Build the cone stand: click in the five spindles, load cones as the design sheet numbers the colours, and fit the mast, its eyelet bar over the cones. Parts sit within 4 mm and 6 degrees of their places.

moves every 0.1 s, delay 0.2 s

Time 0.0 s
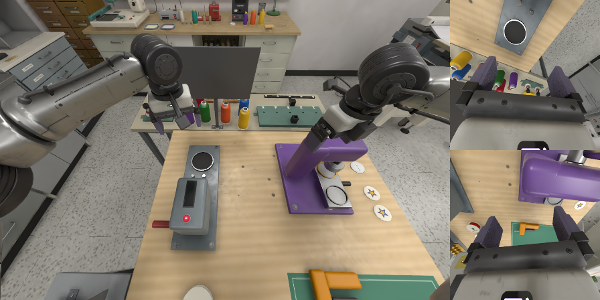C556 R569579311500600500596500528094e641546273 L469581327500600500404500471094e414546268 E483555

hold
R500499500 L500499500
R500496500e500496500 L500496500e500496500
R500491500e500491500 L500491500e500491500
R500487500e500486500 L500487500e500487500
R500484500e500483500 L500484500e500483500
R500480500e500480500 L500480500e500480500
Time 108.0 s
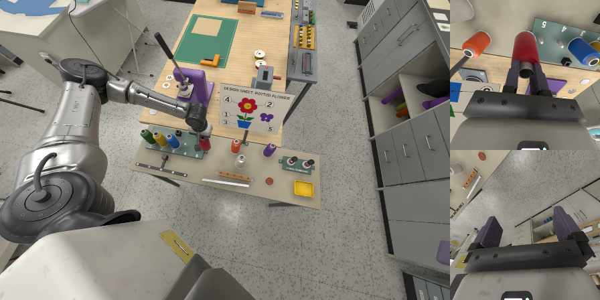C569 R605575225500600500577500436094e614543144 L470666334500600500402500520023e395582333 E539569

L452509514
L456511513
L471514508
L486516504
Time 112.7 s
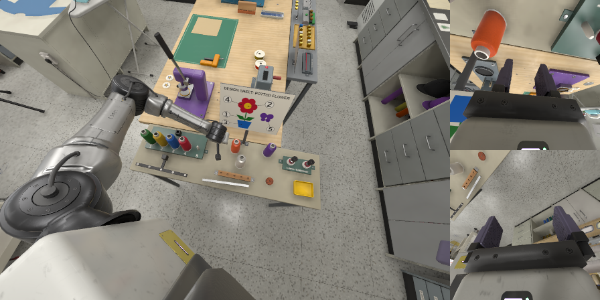C569 R605575225500600500577500436094e614542145 L502684337507595532402500520043e429600337 E539569

L553501496509500498500e550512493
L553502496509500498500e551510491
L553502496509501498500e550510487
L552501496508501499500e549510484
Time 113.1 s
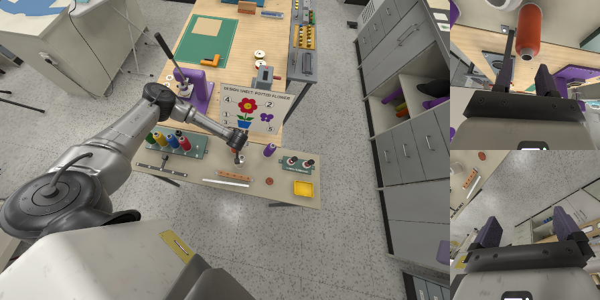C569 R605575225500600500577500436094e614543144 L525685336509589544402500520043e450606334 E539569

L553500496508500498500e549509481
L553501496509500498500e549508478
L552501496509500498500e548507474
L550501496508500498500e546506471
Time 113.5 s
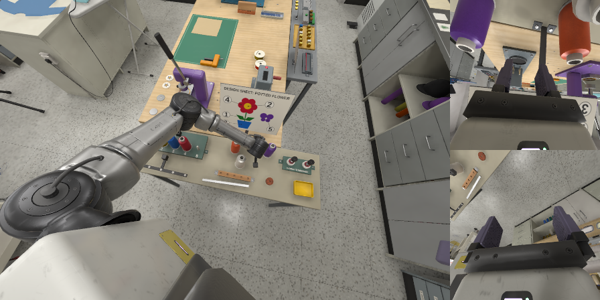C569 R605575225500600500577500436094e614542145 L547685334511583555402500520043e472610326 E539569

L546501496507500498500e542505469
L534503497506501499500e532505473
L522504498504501499500e521504481
L509504500
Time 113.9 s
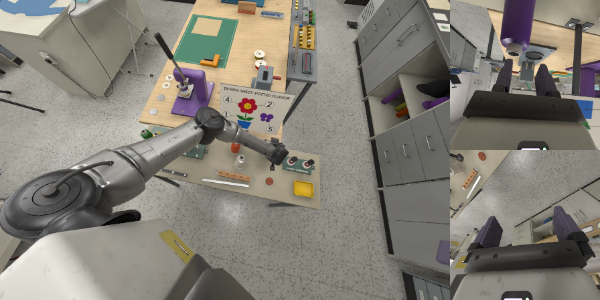C569 R605575225500600500577500436094e613543145 L567686332513576564402500520043e489613313 E539569

L503501500
hold
hold
hold
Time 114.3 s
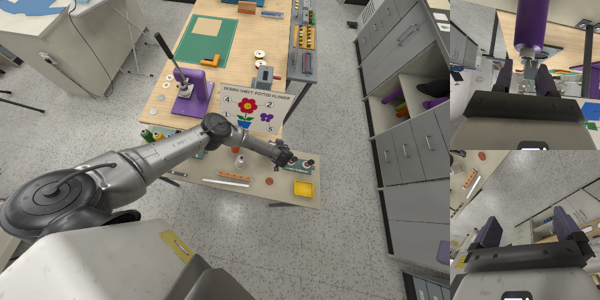C569 R605575225500600500577500436094e614543144 L569687332514575565402500521043e492613311 E539569

L500505505
L501511508
L501513508
L501510507
L500506505
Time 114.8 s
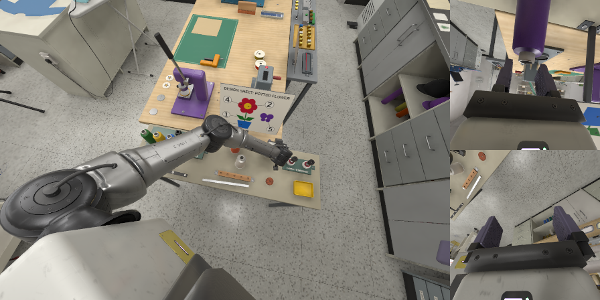C569 R605575225500600500577500436094e614543144 L570690335514575564402500521043e493615309 E539569

hold
hold
L500500500500500500495
hold
hold
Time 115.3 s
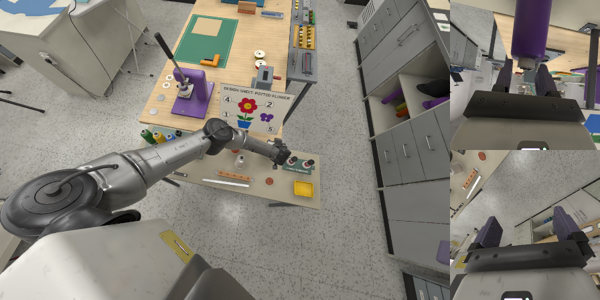C569 R605575225500600500577500436094e614543144 L570692336514575564402500521043e493616308 E539569

L500500500500500500495
L500500500500500500495
L500499500500500500495
L500499500500500500495
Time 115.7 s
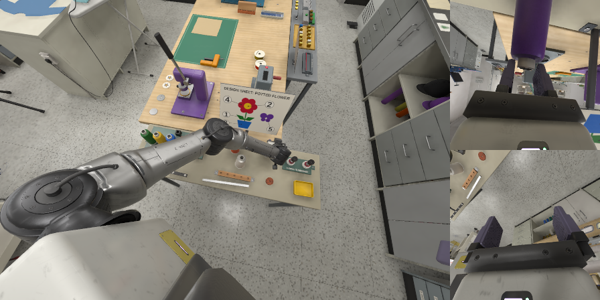C569 R605575225500600500577500436094e614543144 L570692336514575564402500521033e493616308 E539569

L500500500500500500495
L500500500500500500495
L500500500500500500495
L500500500500500500495
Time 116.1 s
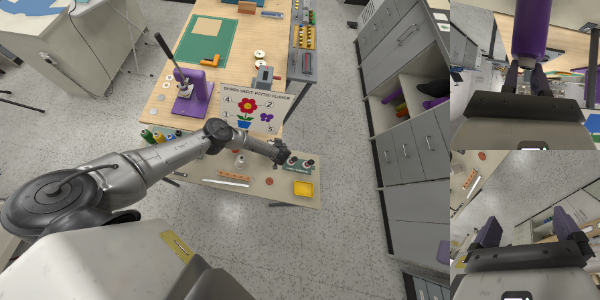C569 R605575225500600500577500436094e614543144 L570692336514575564402500521023e493615308 E539569

hold
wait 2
L497491496
L492480491
L484469486e482484527
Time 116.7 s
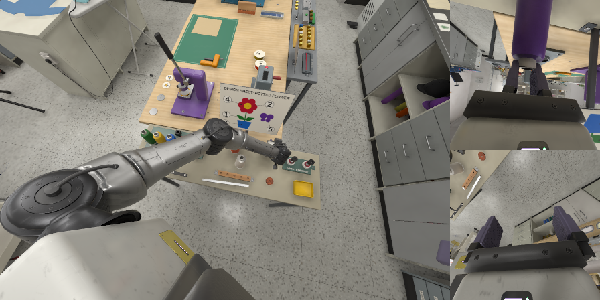C569 R605575225500600500577500436094e614543145 L569691335514575564402500521023e492615309 E539569

L478463480e479480530
L475459477
L473459477
L468460480
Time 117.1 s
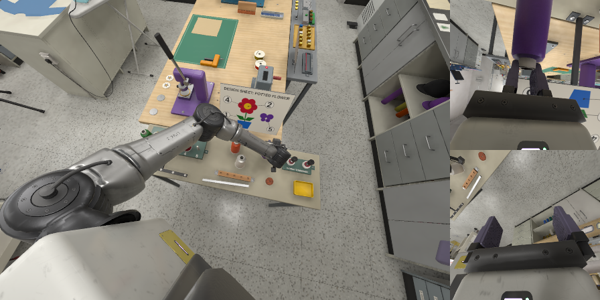C569 R605575225500600500577500436094e614543144 L561676327514575564402501521023e484608321 E539569

L462464485e474484522
L455472492e468486522
L450480499e462489520
L446489506e456491518
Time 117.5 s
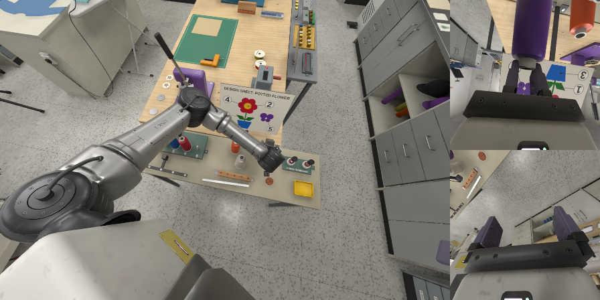C569 R605575225500600500577500436094e614543144 L548661321514575564402501521023e475603328 E539569

L446495511e452492516
L446499513e450493513
L446500514e448492510
L446500514e447490507
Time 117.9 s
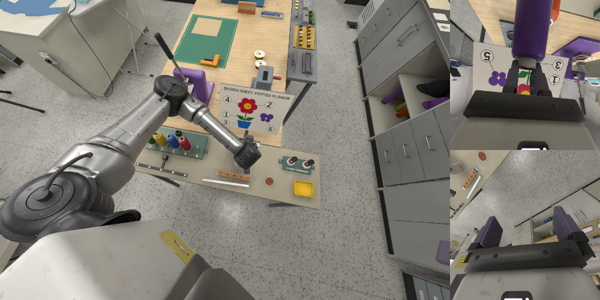C569 R605575225500600500577500436094e614543144 L522657324514575564402501521023e451598338 E539569

L446501514500499501500e446489504
L446500514e445487501
L447500514e444487497
L447500515e443485493
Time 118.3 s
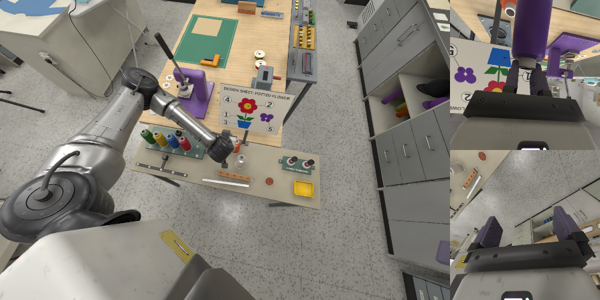C569 R605575225500600500577500436094e614543144 L499658330513575564402500520023e428593340 E539569

L447501514e443484489
L447503514e444485484
L449508513e449486482
L458521511e465493485
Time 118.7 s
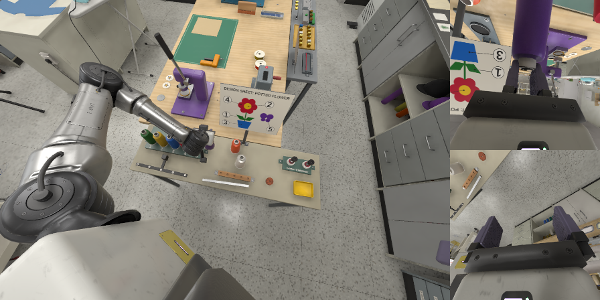C569 R605575225500600500577500436094e614543144 L476658337513575565402500520023e403586335 E539569

L470531509e483503490
L484531504e497509496
L493524501e504509500
L498513500
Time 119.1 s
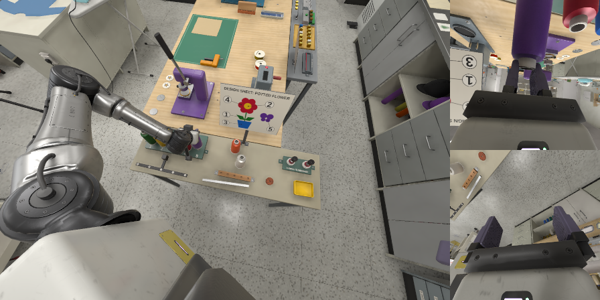C569 R605575225500600500577500436094e614543144 L462669340513575565402500520023e393586331 E539569

L500504500
hold
hold
hold
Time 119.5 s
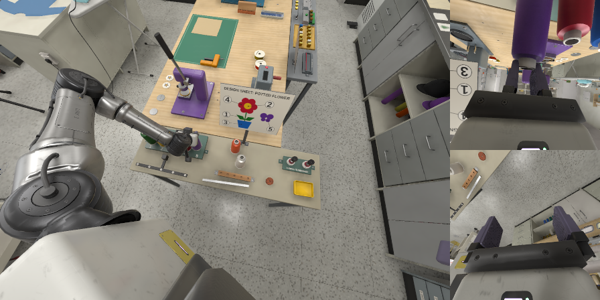C569 R605575225500600500577500436094e614543144 L462672340513575565402500520023e394588331 E539569

hold
L501507501
L501515501
L500520500
L499521500
L500520500
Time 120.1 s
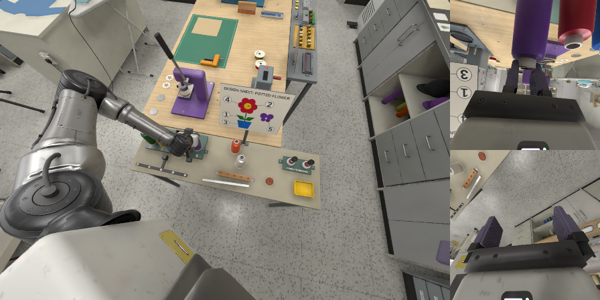C569 R605575225500600500577500436094e614543144 L462677341513575565402500520023e397591331 E539569

L500519500
L500514500
L500509500e505504501
L500504500e505501502
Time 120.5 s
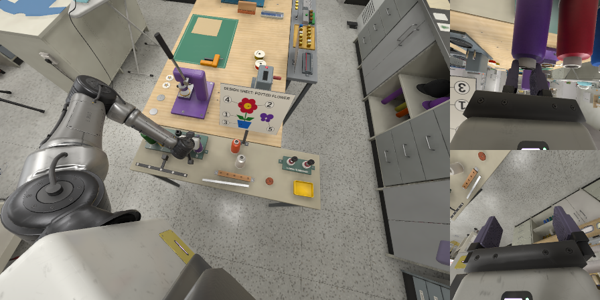C569 R605575225500600500577500436094e614543144 L462685341513575565402500520023e400595331 E539569

hold
hold
hold
L500501500500500500520
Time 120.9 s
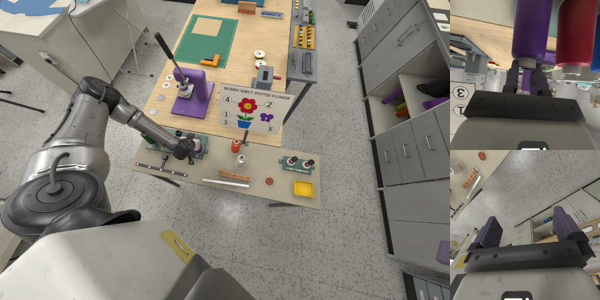C569 R605575225500600500577500436094e614543144 L462687341513575565402500520023e401596332 E539569

hold
hold
hold
hold
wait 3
